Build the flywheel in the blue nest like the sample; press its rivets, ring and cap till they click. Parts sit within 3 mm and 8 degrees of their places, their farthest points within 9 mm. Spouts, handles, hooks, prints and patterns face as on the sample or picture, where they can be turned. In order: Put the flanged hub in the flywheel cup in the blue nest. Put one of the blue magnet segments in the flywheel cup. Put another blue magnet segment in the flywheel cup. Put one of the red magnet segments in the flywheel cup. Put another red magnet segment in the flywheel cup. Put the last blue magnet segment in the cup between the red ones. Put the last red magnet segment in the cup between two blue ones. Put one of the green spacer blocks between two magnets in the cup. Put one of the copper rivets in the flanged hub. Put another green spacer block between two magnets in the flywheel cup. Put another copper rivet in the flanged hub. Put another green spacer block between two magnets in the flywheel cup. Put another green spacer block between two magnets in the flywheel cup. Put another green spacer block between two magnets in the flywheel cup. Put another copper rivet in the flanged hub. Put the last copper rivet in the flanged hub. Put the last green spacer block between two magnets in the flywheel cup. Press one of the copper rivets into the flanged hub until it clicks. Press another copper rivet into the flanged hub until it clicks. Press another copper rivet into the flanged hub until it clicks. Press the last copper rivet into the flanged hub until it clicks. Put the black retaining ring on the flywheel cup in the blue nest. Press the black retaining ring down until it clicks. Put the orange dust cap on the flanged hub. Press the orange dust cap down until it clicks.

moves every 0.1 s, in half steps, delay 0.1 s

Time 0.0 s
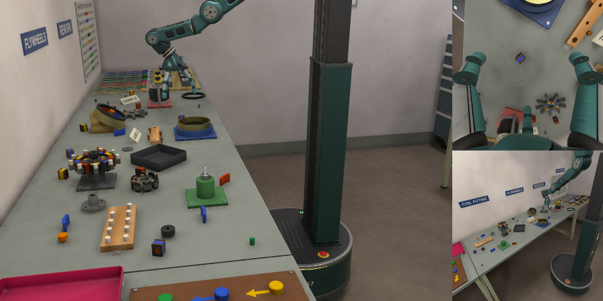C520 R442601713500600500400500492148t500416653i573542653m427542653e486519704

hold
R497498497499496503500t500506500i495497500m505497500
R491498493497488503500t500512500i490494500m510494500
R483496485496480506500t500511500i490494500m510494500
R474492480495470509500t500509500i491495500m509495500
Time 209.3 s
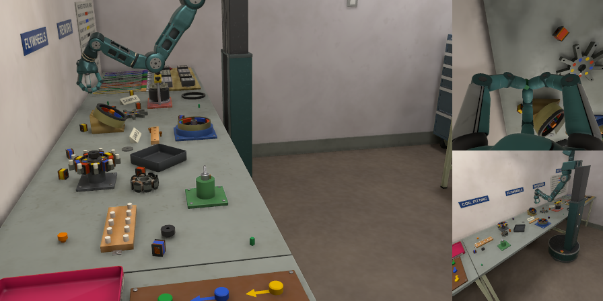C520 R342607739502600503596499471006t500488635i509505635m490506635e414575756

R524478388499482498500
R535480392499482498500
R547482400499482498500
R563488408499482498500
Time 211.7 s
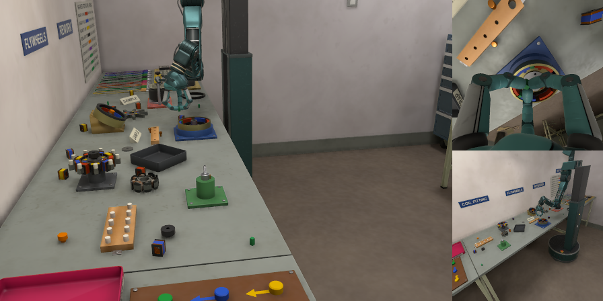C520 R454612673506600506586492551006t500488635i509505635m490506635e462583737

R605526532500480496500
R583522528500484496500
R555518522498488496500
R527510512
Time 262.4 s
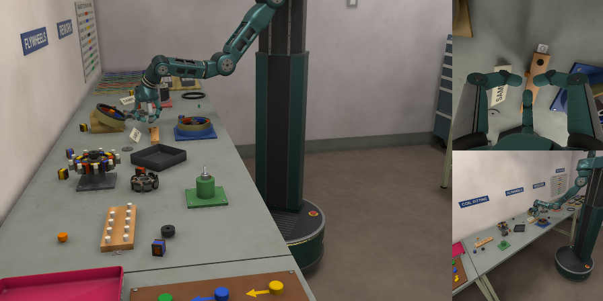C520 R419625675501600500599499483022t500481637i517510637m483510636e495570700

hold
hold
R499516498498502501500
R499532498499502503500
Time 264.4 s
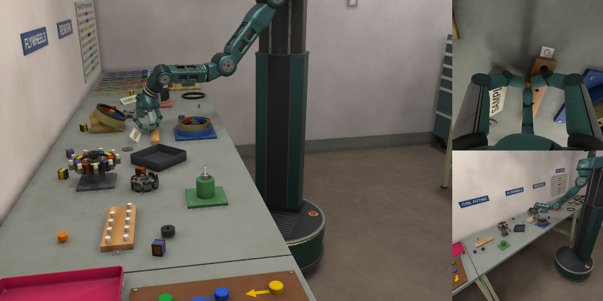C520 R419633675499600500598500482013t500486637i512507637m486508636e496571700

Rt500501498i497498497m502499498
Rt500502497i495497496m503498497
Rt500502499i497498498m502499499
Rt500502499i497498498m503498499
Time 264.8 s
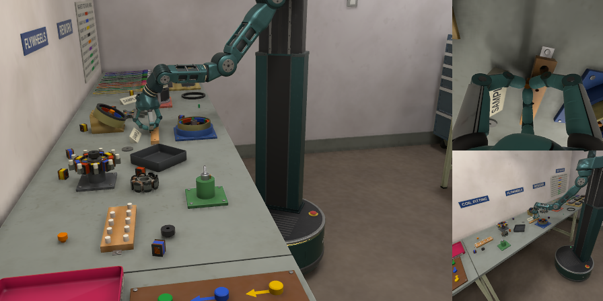C520 R419633675499600500598500482009t500487635i510506635m488507635e496571700

Rt500502499
hold
hold
Rt500501499i498499499m501499499
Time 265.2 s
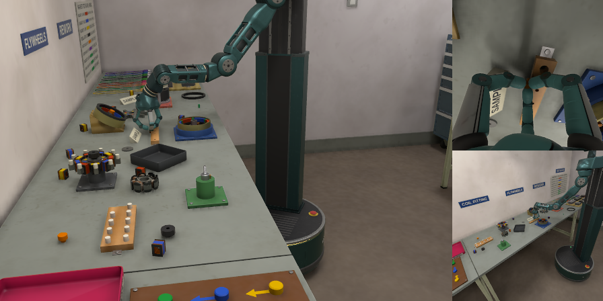C520 R419633675499600500598500482008t500487635i510506635m489506635e496571700

Rt500500501i499500500m500500499
Rt500499500i501501500m499501500
Rt500499500
hold
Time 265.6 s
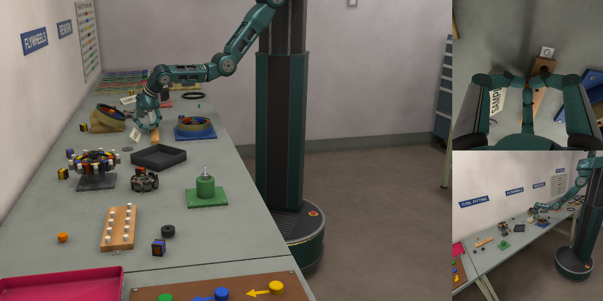C520 R419633675499600500598500482009t500487636i510506636m488507635e496571700

Rt500499500
hold
hold
Ri502501500
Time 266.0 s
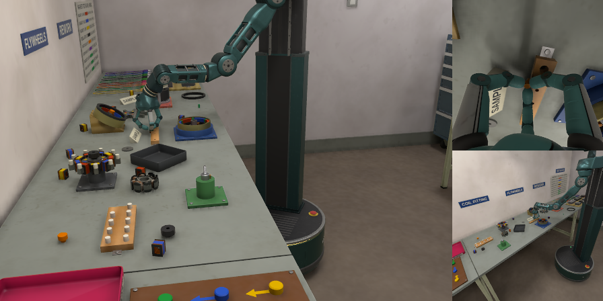C520 R419633675499600500598500482011t500486636i511506636m488507635e496571700

Ri502501501m499500501
R499496503
R499494503t500499501
R499496503
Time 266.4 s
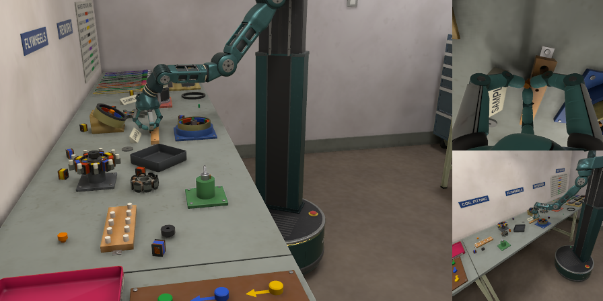C520 R419633675499600500598501483012t500485636i512507636m487507636e496571700

hold
hold
hold
hold
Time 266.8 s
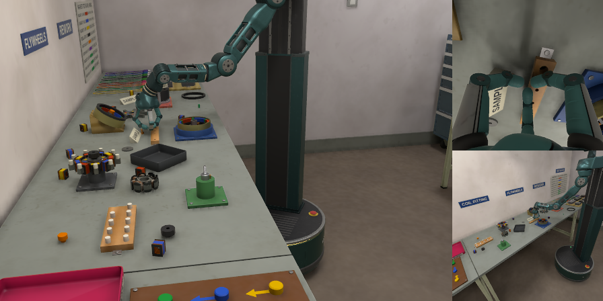C520 R419632675499600500598501482013t500485637i513507636m487507636e496571700

hold
Rt500503500i498499500m502499500
Rt500501499i499499499m501499499
Rt500503498i496498497m504498498
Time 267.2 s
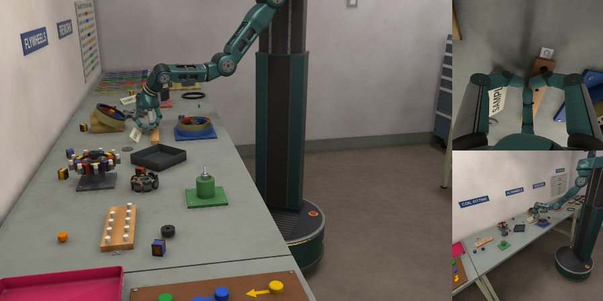C520 R419632675499600500598500482011t500486637i512507636m488507636e496571700

Rt500501500i500500501m500500501
Rt500502499i498499499m502499499
Rt500503499i496498498m504498498
Rt500499500i500500501m500500501
Rt500501500i498499500m502499500
Rt500500502i501501502m499501502
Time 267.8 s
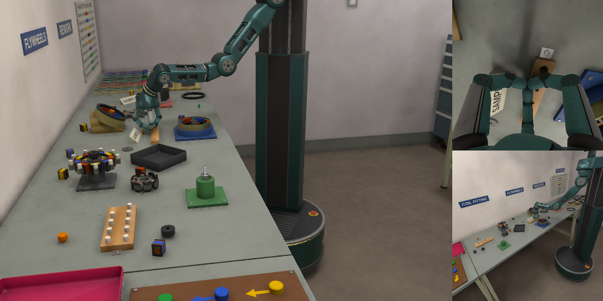C520 R419632675499600500598501482005t500488635i509505635m491505635e496571700

Rt500501500i499499499m501499499
Rt500500501i501501501m499501501
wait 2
R500478500
R504456500500502500500
R524438501501508502500
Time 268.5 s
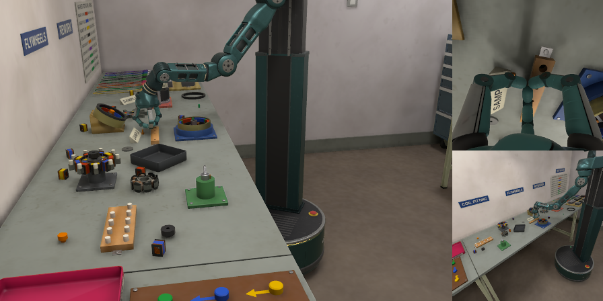C520 R419629675499600500598501482006t500489636i510505636m490506636e496571700

R550434501503514501500
R574438499503522503500
R590452497503526503500
R599474497502530504500
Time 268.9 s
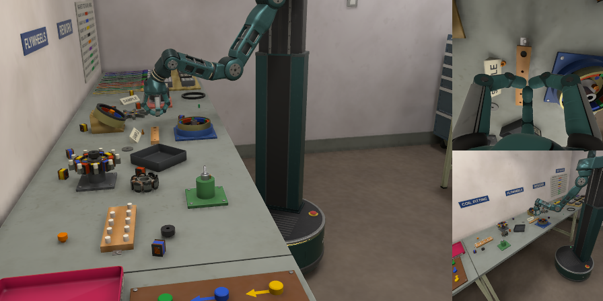C520 R430617675497600501596503471006t500489636i510506636m490506636e502576701

R601488498502532504500
R604498500503532503500
R601502498504530505500
R580508499503524503500
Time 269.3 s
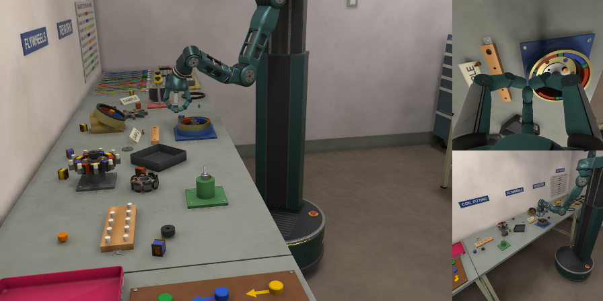C520 R450614675494600503587507451006t500489636i510506636m490506636e516583702

R554512499503518501500
R528510499
hold
R500502500
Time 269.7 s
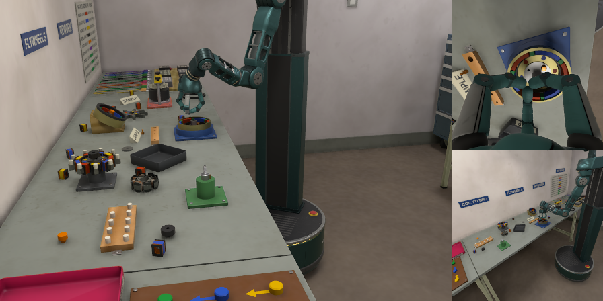C520 R460616675493600505581509442006t500489636i510506636m490506636e523585703

R500502500500500500500
R500500500
hold
hold
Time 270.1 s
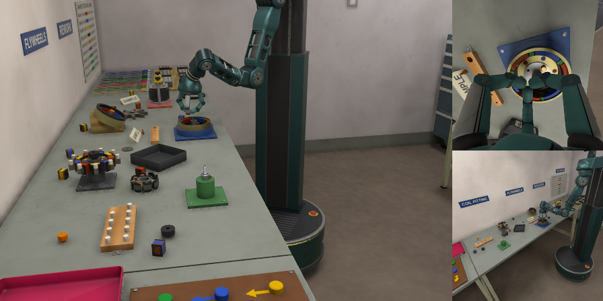C520 R460616675493600505581509442006t500489636i510506636m490506636e524586703

hold
R499514498
R501528497
R502534499
R503530501
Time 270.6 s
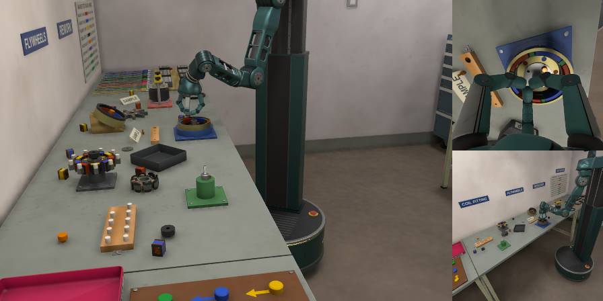C520 R460619675493600505581509442006t500489636i510506636m490506636e524586704

R500522500
R500514500
hold
R500504500
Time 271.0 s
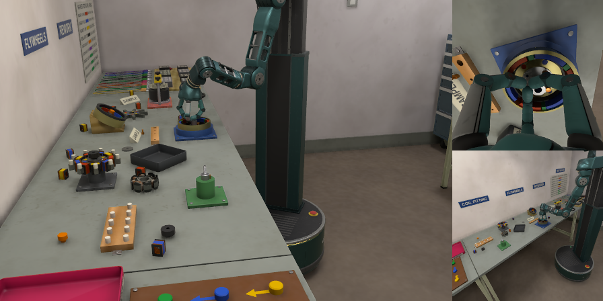C520 R460624675493600505581509442005t500489636i510506636m491505636e525586705

hold
hold
hold
R502502499500502500500m499500501
R503504501
